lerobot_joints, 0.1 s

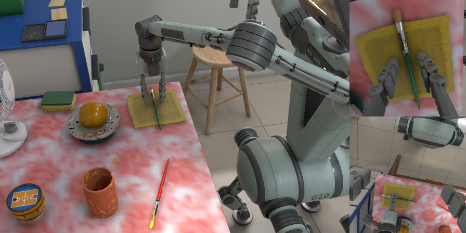R joints 155 43 -102 115 -33 102 -108, 306 -131 286, 0 0 -100, 0 100 0, 116. L joints 119 -11 -122 65 -47 74 -29, 554 -150 30, 0 0 -100, -100 0 0, 35. Torso joints 197. Camera 652 729 751, -14 -73 -67, -98 19 -1
{"right_j1.pos": 155.2, "right_j2.pos": 43.5, "right_j3.pos": -102.1, "right_j4.pos": 114.6, "right_j5.pos": -33.5, "right_j6.pos": 101.6, "right_j7.pos": -108.0, "right_grip.pos": 100, "left_j1.pos": 118.7, "left_j2.pos": -11.3, "left_j3.pos": -121.7, "left_j4.pos": 64.5, "left_j5.pos": -46.6, "left_j6.pos": 73.6, "left_j7.pos": -29.1, "left_grip.pos": 30, "t1.pos": 197.1}

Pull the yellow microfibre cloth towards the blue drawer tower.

{"right_j1.pos": 155.2, "right_j2.pos": 43.5, "right_j3.pos": -102.1, "right_j4.pos": 114.6, "right_j5.pos": -33.5, "right_j6.pos": 101.6, "right_j7.pos": -108.0, "right_grip.pos": 100, "left_j1.pos": 118.3, "left_j2.pos": -11.3, "left_j3.pos": -121.9, "left_j4.pos": 64.7, "left_j5.pos": -46.9, "left_j6.pos": 73.1, "left_j7.pos": -28.9, "left_grip.pos": 30, "t1.pos": 197.1}
